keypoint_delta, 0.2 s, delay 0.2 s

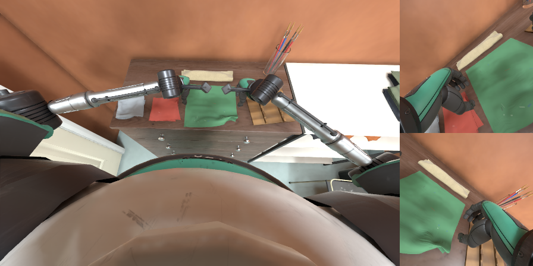R 168 478 354, 0 100 4, 6 -4 100, 38, tips 15 20 125, 21 73 125, 4 73 125, -13 74 122, -28 76 109. L -63 479 366, 0 100 2, -7 2 -100, 38, tips 15 -20 125, 21 -73 125, 4 -73 125, -12 -74 122, -28 -76 109. Base. Head 6 66. Camera 720, 0 93 38, 100 0 0

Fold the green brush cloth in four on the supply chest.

R499516506500500501500501492t500500500i500500500m500500500r500500500l500499500 L501516506499500493500501502t500501500i500500500m500500500r500500500l500500500 B500500500
